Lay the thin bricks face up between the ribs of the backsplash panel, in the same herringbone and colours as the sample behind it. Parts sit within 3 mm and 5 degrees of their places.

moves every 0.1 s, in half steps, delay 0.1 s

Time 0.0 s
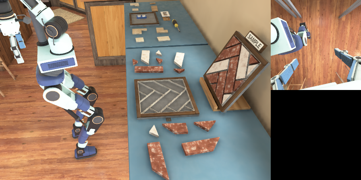C540 R358630475501600499533499406138e325554557

hold
B500499500
B501497500
B502493500
B502489500
B503486500
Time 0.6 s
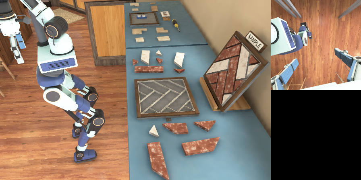C540 R359630474501600499533499406138e326554555

B503483500
B504480501
B505477501
B506474500
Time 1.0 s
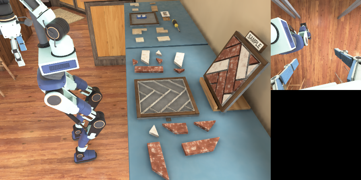C540 R362630467501600499533499406138e330554549

B506471500
B506469500
B507467501
B507466501
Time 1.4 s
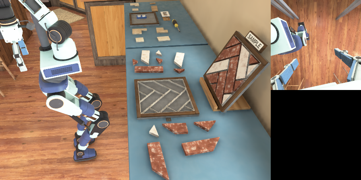C540 R369630457501600499533499406138e336554538

B507464501
B508463500
B508462500
B508461500
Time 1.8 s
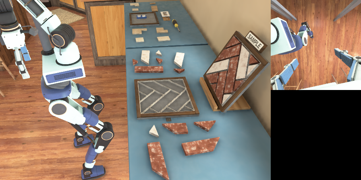C540 R377630443501600499534499406138e344554525

B508460501
B508461501
B508462501
B508462500
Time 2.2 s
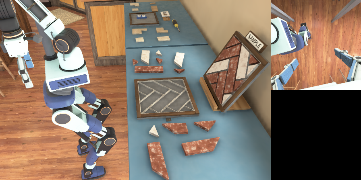C540 R387630428501600499534499406138e353554510

B508463500
B508464500
B507465501
B507467501
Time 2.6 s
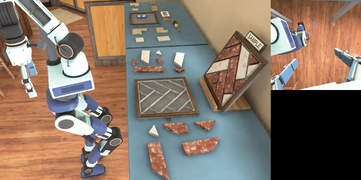C540 R395630414501600499534499406138e362554496

B507469501
B506472500
B505475500
B504478500
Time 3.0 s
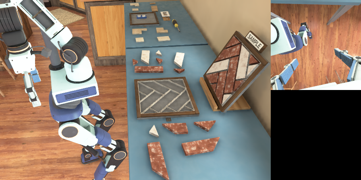C540 R403630402501600499534499406138e370554484

B504480500
B504483500
B503487501
B502490501
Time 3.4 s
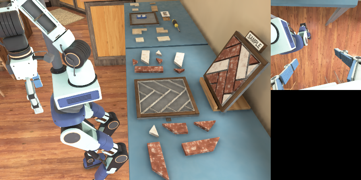C540 R408630395501600500534499406138e374554476

B501493500
hold
hold
hold
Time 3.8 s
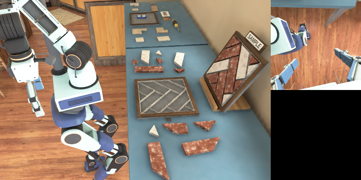C540 R409630392501600500534499406138e376554473

hold
R514504501500498500460
R532510504500496500460
R556516505500488500460
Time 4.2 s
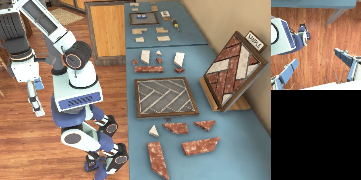C540 R410631392501600499535499406138e376554473

R579522508500478500500
R599528511500466500500
R613532512500456500460
R619532512500450498460
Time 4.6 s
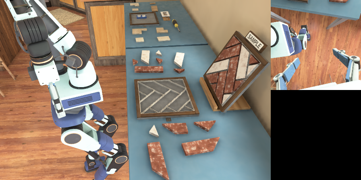C540 R426635394500600500549500413123e380552467

R617532512500450498460
R617532512500450498460
R621532512500450498464e563488439
R619530510498452498500e567492438
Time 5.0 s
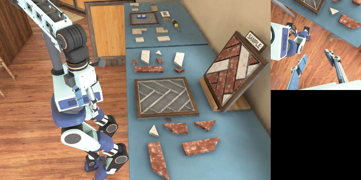C540 R452642396499600500578501437066e391548454

R619532512498450498500e579490446
R613530510500452496500e575496448
R607526509500456496500e559514431
R607528509500456498500e551532409
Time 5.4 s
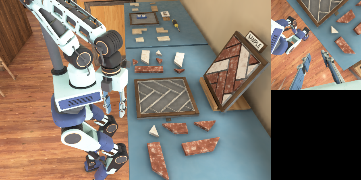C540 R477649399499600500595501469044e408546442

R613532508500452498500
R611540508500452498500
R603548509500456498500
R582554506498464498500
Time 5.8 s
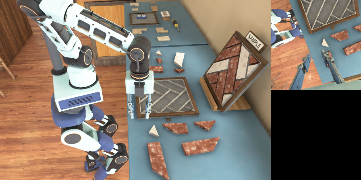C540 R500657401499600501600501503044e421555421

R558556503498476496500
R532546500500488496500
R514534497500496498500
R504520498
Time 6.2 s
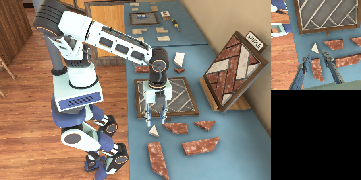C540 R514668403499600500597500523044e433564410

R500508500
hold
hold
hold
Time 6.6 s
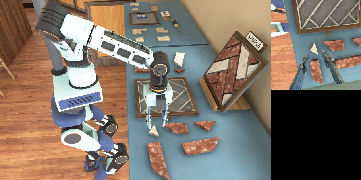C540 R514671402500600500597500523044e434565409

R490508503500498500500
R482518507500496500500
R482526507
R490530503
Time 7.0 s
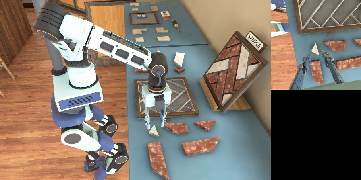C540 R512673403500600500597500524044e433565409

R496536500
R500536500e512510491
R500528500e510506495
R500516500
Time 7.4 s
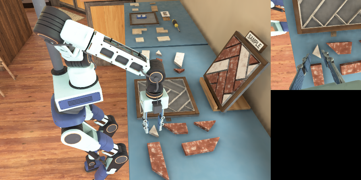C540 R511680404500600500597500525044e434567407

hold
hold
R498500500500500500476
hold
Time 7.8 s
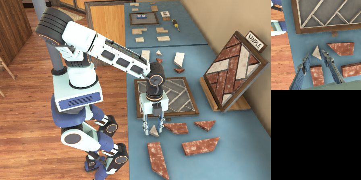C540 R511682404500600500597500525044e435567407

hold
hold
hold
hold
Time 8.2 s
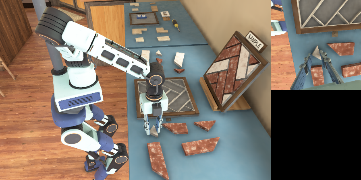C540 R511682404500600500597500525032e434567407

hold
hold
R500480500
R500462504500504500500
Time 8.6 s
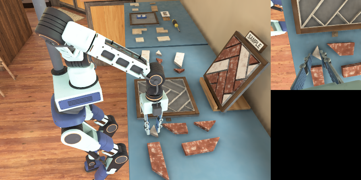C540 R511682404500600500597500525031e434567407

R499452514500522500500
R497452526500542500500
R496460534502558500500
R496474538502568500500
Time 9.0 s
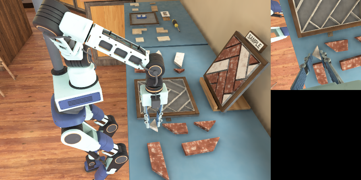C540 R511673406500600500600500509031e432561413

R498486540500572500500e515462555
R496492544500572500500e517462557
R496494546502572500500e515468555
R494498544502572500500
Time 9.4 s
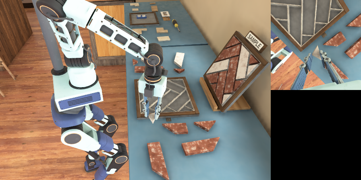C540 R510669415500600500590500457031e434553425

R496500544500572500500
R496502544500572500500
R496504542500572502500
R496506540502568500500
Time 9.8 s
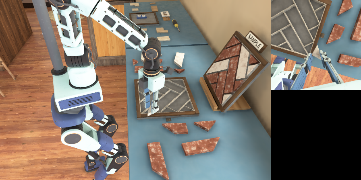C540 R509669425500600500555500417031e437548436

R496508536502556500500
R497510528500546500500e511492527
R499514518500530500500
R499516512500516500500
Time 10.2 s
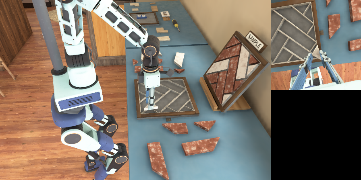C540 R508670432499600501515501401031e440545442

R498510504500508500500
R500504502
hold
hold
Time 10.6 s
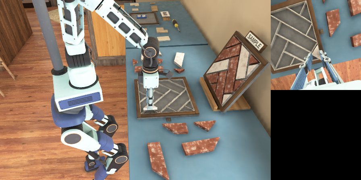C540 R508672434499600501507501400031e441546443

hold
R498512500
R496524502
R496526502
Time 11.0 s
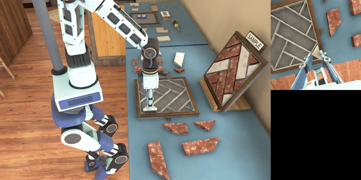C540 R508674434499600501507501400031e441546442

R498520500
R500516500
R500512498
R500506500
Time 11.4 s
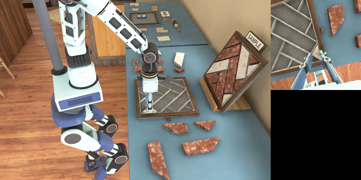C540 R507679434499600501507501400031e443547439

hold
hold
R500502500500500500510
R500502500500500500508
hold
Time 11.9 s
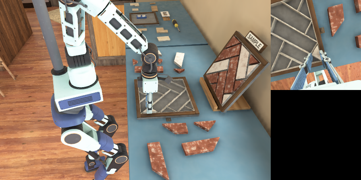C540 R507679434499600501507501400034e444548438

hold
hold
R500500500
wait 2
R504478496
R513458487500500500525
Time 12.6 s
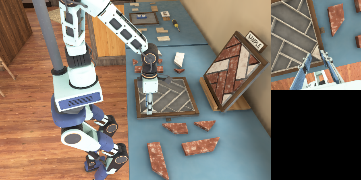C540 R507679434499600501507501400039e444548438

R538454464500498500500
R563466441502496502500
R578480424502496502500
R584488420500494500500
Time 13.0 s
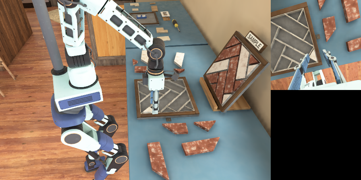C540 R515671427499600501508501400063e444549435

R586494419500494498500e546560426
R588498415500494498500e546572422
R586500416498494498500
R586502417498494498500e557576449
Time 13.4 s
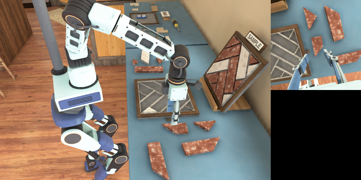C540 R533669409499600502513502401064e454563418

R584504422498494498500e560582455
R576510426498494498500
R565516441498494498500
R550522455
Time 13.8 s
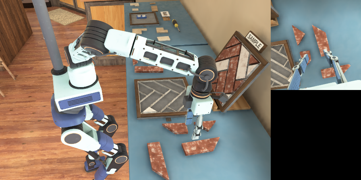C540 R551671391498600502517502401064e467580408

R531524472e523544489
R513520487e505528488
R504512496
hold
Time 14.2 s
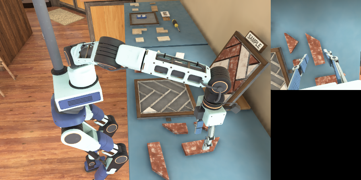C540 R558676385498600501519501402064e474591406

hold
hold
hold
R502514500
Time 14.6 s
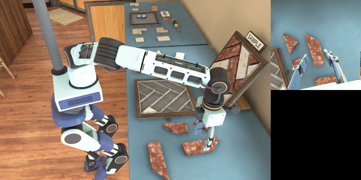C540 R558676385499600501519501402064e474591406

R502528498
R502532498
R500526498
R500518500
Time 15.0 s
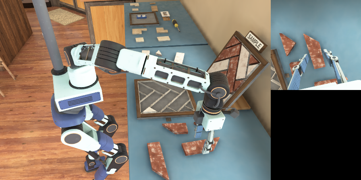C540 R558681384499600501519501402064e475593405

R500512500
hold
hold
R500498500500500500476
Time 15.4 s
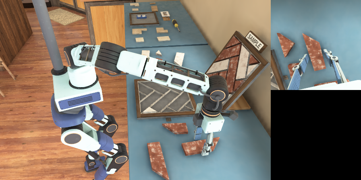C540 R558684384499600501519501402064e475594405

hold
hold
hold
hold
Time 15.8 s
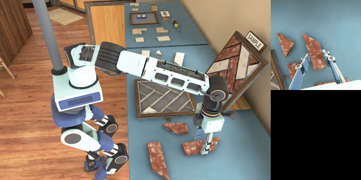C540 R558683384499600501519501402051e475594405

hold
hold
hold
R500482502
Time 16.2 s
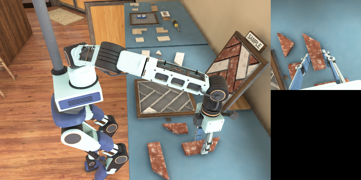C540 R558683384499600501519501402051e475594405

R498460508500496500500
R492440536500484500500
R485436567500470500500
R481450589500450500500
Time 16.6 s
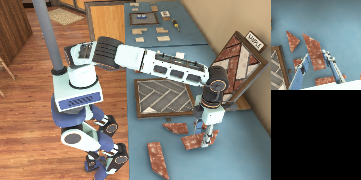C540 R557675389499600501527501404051e473590406

R479472597500434502500
R479488601500428502500
R479494603502426502500
R479498601502426502500
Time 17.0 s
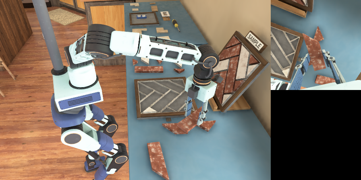C540 R553669411499600499569500427051e467580408

R479502603502426502500e497486510
R479502605502426500500
R477498603502426500500
R479498601502426502500
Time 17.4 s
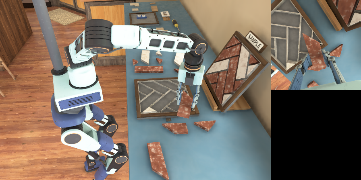C540 R549669433499600500597501475051e466577410

R479500603502426502500
R479502603502428500500
R479500601502428500500
R479502601502428500500
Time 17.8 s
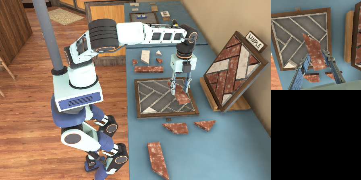C540 R544669456499600500595501531051e470578412

R481504599502432500500
R483508589502444500500
R484510575500460500500
R489516551500478500500
